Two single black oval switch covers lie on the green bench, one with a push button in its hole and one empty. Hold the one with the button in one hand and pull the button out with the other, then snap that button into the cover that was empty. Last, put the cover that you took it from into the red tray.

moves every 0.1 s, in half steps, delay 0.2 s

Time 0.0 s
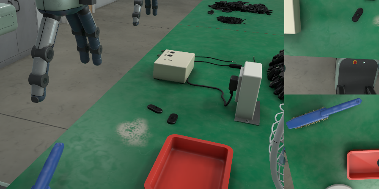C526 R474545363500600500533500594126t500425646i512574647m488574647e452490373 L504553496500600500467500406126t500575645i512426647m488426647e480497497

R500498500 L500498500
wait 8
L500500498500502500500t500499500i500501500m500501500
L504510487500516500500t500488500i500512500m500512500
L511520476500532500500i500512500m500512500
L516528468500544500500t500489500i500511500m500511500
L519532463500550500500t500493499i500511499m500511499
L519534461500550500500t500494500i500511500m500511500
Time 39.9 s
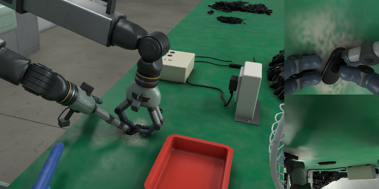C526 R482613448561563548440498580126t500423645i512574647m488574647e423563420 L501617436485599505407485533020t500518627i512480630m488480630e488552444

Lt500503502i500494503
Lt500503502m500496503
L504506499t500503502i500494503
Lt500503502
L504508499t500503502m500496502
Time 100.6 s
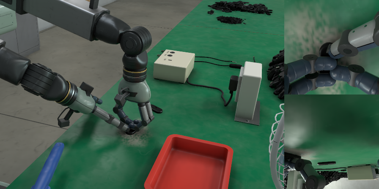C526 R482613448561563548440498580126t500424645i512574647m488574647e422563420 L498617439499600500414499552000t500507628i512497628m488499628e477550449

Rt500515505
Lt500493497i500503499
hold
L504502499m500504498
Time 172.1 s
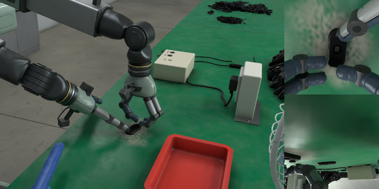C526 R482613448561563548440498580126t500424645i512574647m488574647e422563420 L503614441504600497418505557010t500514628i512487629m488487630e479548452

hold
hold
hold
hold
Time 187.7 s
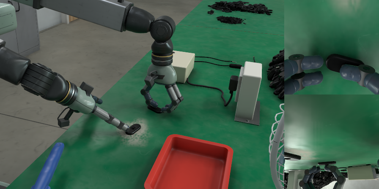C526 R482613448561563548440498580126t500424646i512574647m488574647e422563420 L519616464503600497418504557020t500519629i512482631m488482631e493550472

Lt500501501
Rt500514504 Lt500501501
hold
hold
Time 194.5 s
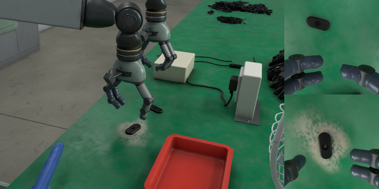C526 R496603438502600502418500557056t500457642i512529631m488530631e469538434 L513589483503600497418504557020t500519629i512482631m488482631e487528487

R511532494t500508494i500499500m500499500 L487464536
R510524497t500502503i500496499m500496499 L491474525
Rt500495504i500499500m500499500
Rt500500498
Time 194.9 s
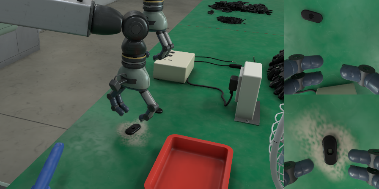C526 R498608437500600499417500556041t500470632i512528631m488528631e474543435 L511583490503600497418504557020t500519629i512482631m488482631e484522493

Rt500502495i500501500
Rt500504496i500501500
hold
Rt500502500
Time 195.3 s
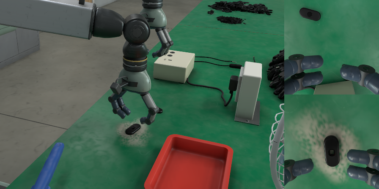C526 R499609437500600500417500556040t500470630i512527631m488527631e474544435 L511582490503600497418504557020t500519629i512482631m488482631e484521494

hold
R498496498
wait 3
R500508498
R502518498
R502528498
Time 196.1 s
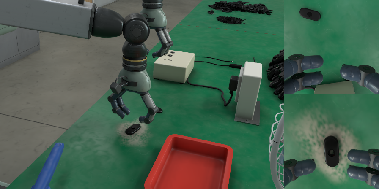C526 R498609437500600500417500556039t500471630i512527631m488527631e474544435 L511582490503600497418504557020t500519629i512482631m488482631e484521494

R502530498502498500500
R502530498
R502528498
hold
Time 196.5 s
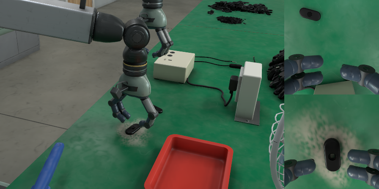C526 R499613437500600500417500556039t500471630i512527631m488527631e474548434 L511582490503600497418504557020t500519629i512482631m488482631e484521494

hold
R500502500
hold
hold
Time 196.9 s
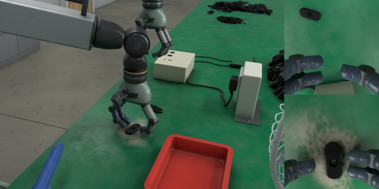C526 R499616436500600500417500555039t500471630i512527631m488527631e474550434 L511582490503600497418504557020t500519629i512482631m488482631e484521494

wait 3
R500500498
R500502498
R500506498
R500506500
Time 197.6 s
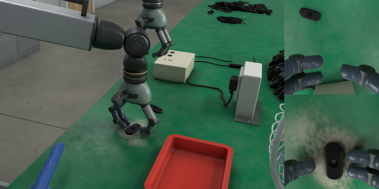C526 R499617436500600500417500555039t500471630i512527631m488527631e474550434 L511582490503600497418504557020t500519629i512482631m488482631e484521494

R498508500
R498508500
R500498500
Rm500501500
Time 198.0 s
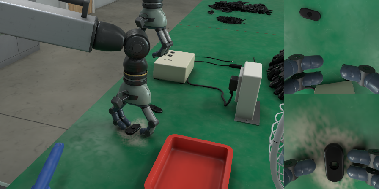C526 R499618436500600500417500555039t500471630i512527630m488527630e474551434 L511582490503600497418504557020t500519629i512482631m488482631e484521494

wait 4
Rt500504499i500497500m500497500
R498498500t500505500i500495500m500495500
hold
Rt500503500i500495500m500495500
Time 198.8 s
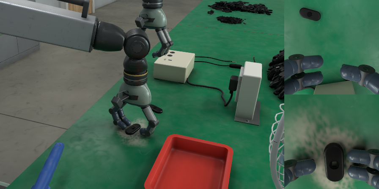C526 R499618436500600500417500555036t500473629i512526630m488526630e475551434 L511582490503600497418504557020t500519629i512482631m488482631e484521494

Rt500502500i500495500m500495500
Rt500502500i500495500m500495500
Rt500503500i500495500m500495500
Rt500503500i500495500m500495500
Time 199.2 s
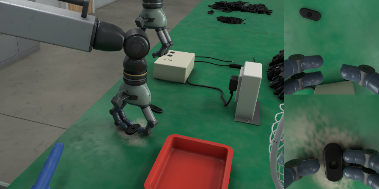C526 R499618436500600500417500555026t500477630i512520630m488521630e474551434 L511582490503600497418504557020t500519629i512482631m488482631e484521494

Rt500504500i500495500m500495500
Rt500504500i500495500m500495500
Rt500501499i500499500m500499500
Rt500502497i500498498m500498498
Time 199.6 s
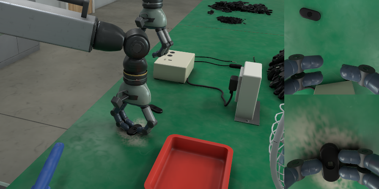C526 R499617437500600500417500555020t500480630i512516631m488516631e474551434 L511582490503600497418504557020t500519629i512482631m488482631e484521494

R500502498
R500500498t500505498i500496499m500496499
Ri500496499m500496499
Rt500506498
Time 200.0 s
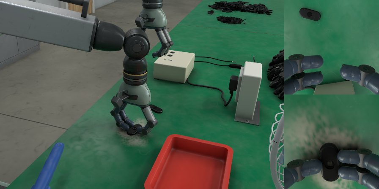C526 R499618436500600500417500555019t500480629i512515630m488515630e474551434 L511582490503600497418504557020t500519629i512482631m488482631e484521494

Ri500495498m500495498
hold
Rt500507497i500494498m500494498
hold
Rt500508496i500493497m500493497
R500502500
Rt500510495i500492496
R500496500
R500488498m500492496
R500482498
R499474496
R501472496
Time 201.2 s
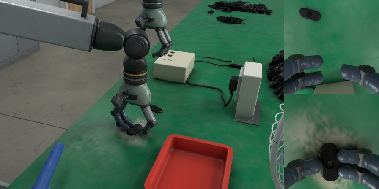C526 R499617436500600500417500555018t500480630i512515631m488515631e474550434 L511582490503600497418504557020t500519629i512482631m488482631e484521494

R501472496
R503472494
R503472494
R503474494
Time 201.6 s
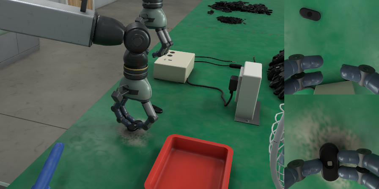C526 R499613436500600500417500555018t500480630i512515631m488515631e475546434 L511582490503600497418504557020t500519629i512482631m488482631e484521494

R501482496
hold
hold
hold
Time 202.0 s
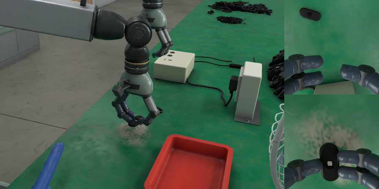C526 R500609435500600500417500555018t500480630i512515631m488515631e475544433 L511582490503600497418504557020t500519629i512482631m488482631e484521494

R504482485501514496500
R510464470503528492500
R514450456504540487500
R518446451504544485500
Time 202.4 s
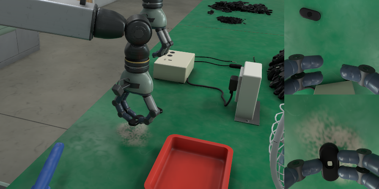C526 R501607433502600501420501560018t500480630i512515631m488515631e474542431 L511582490503600497418504557020t500519629i512482631m488482631e484521494

R520448451506546483500
R520454451506546483500
R523462447506546483500
R527472444504546483500
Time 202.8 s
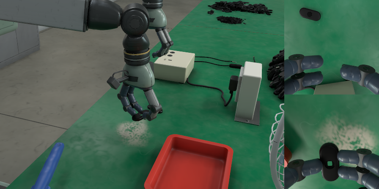C526 R504599425511599502438505578018t500480630i512515631m488515631e472535424 L511582490503600497418504557020t500519629i512482631m488482631e484521494

R531484442504546483500
R533490441504546483500
R534492439504546483500
R534494437506546483500
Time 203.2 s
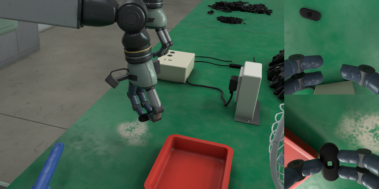C526 R509595416521598501461508592018t500480630i512515631m488515631e472533417 L511582490503600497418504557020t500519629i512482631m488482631e484521494

R534494439506546483500
R534494437506544483500
R532496439504544483500
R533500441504546483500
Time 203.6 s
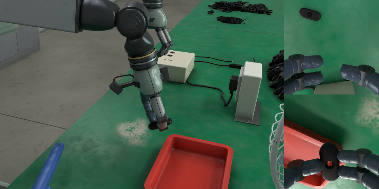C526 R515595406529596497487507599018t500480630i512515631m488515631e472534410 L511582490503600497418504557020t500519629i512482631m488482631e484521494

R533508443504546483500
R535518445504546483500
R535526445506546483500
R532528448504544483500
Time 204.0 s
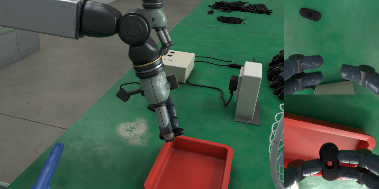C526 R520595398535593492510505599018t500480630i512515631m488515631e474535406 L511582490503600497418504557020t500519629i512482631m488482631e484521494

R521520463502530488500
R512510480501516492500
hold
hold
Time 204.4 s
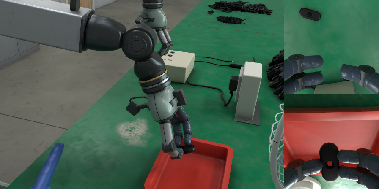C526 R525600390540590486531501595018t500480630i512515631m488515631e476540403 L511582490503600497418504557020t500519629i512482631m488482631e484521494

hold
R500510500
R502522498
R501532496
R503534494
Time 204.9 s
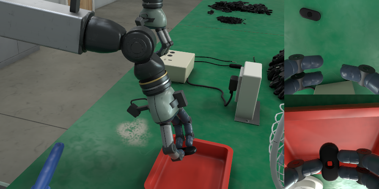C526 R526600390541590485532500595018t500480630i512515631m488515631e476542402 L511582490503600497418504557020t500519629i512482631m488482631e484521494

R501536496
R503536496
R503536496502502500500
R503534494
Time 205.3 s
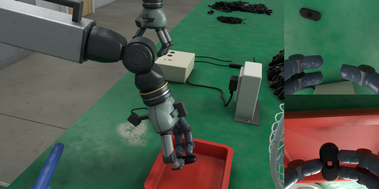C526 R526606389541590485532500595018t500480630i512515631m488515631e477546402 L511582490503600497418504557020t500519629i512482631m488482631e484521494

R501524496
R500510498500500500500
hold
hold
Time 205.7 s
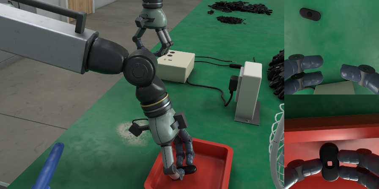C526 R527612388541590486533500594018t500480630i512515631m488515631e477551401 L511582490503600497418504557020t500519629i512482631m488482631e484521494

hold
R500500498
hold
R500502498
R500504498t500511494i500491495m500491495
R500506500
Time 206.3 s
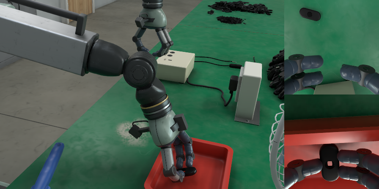C526 R527612388541590486533500594018t500480630i512515631m488515631e477552401 L511582490503600497418504557020t500519629i512482631m488482631e484521494

R500508500
R500508500
R498508500
R498508500
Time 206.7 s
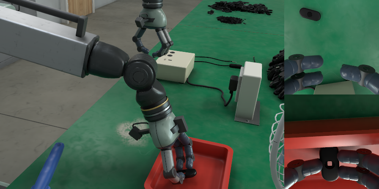C526 R527613388541590486533500594018t500480630i512515631m488515631e478553401 L511582490503600497418504557020t500519629i512482631m488482631e484521494

R500498500
hold
hold
hold
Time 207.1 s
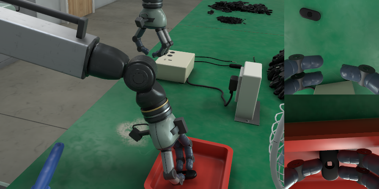C526 R527614388541590486533500594018t500480630i512515630m488515631e478553401 L511582490503600497418504557020t500519629i512482631m488482631e484521494

hold
R498498500
Rt500511494i500492496m500492496
Rt500505497i500496498m500496498
Rt500499500i500501500m500501500
Rt500497500i500502500m500502500
Rt500495500i500505500m500505500
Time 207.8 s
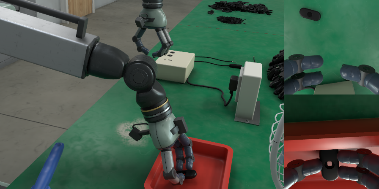C526 R527614388541590486533500594018t500480630i512515630m488515631e478553401 L511582490503600497418504557020t500519629i512482631m488482631e484521494

Rt500491500i500510500m500511500
Rt500494500i500509500
Rt500497500
Rt500500499
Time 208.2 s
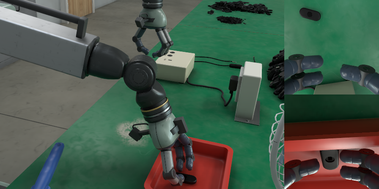C526 R527614388541590486533500594031t500473630i512521630m488522631e478553401 L511582490503600497418504557020t500519629i512482631m488482631e484521494

hold
Ri500501500
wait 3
R496470501
R492442501
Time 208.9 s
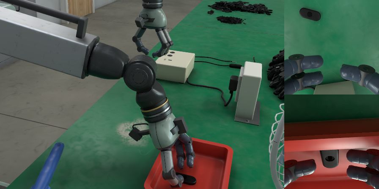C526 R527614388541590486533500594037t500472629i512526630m488526631e478553401 L511582490503600497418504557020t500519629i512482631m488482631e484521494

R486418502
R482412500
R474416499
R467422496500500502500
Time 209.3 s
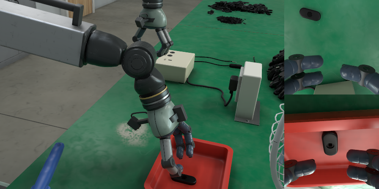C526 R526605388541590486533500594037t500472629i512526630m488526631e476547401 L511582490503600497418504557020t500519629i512482631m488482631e484521494

R454434490503500506500
R441448481503500510500
R432458475504500514500
R426468471504500516500
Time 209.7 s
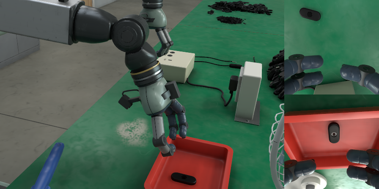C526 R519592387539591487533500594037t500472629i512526630m488526631e470534400 L511582490503600497418504557020t500519629i512482631m488482631e484521494

R423470470506500517500
R421472468506500517500
R419472470506500517500
R419474470506500517500
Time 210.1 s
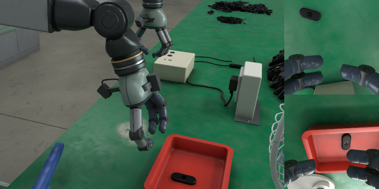C526 R506587382531594489533500594037t500472629i512526630m488526631e463528394 L511582490503600497418504557020t500519629i512482631m488482631e484521494

R421474470506500517500
R425476469506500515500
R445482477504500512500
hold
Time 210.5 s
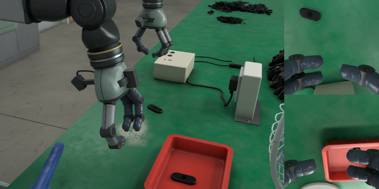C526 R495584378523597492533500594037t500472629i512526630m488526631e457524390 L511582490503600497418504557020t500519629i512482631m488482631e484521494

hold
hold
R500498500
hold
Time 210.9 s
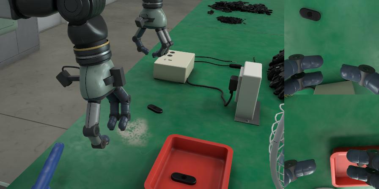C526 R489582376520598493533500594037t500472629i512526630m488526631e453522387 L511582490503600497418504557020t500519629i512482631m488482631e484521494

hold
hold
hold
hold
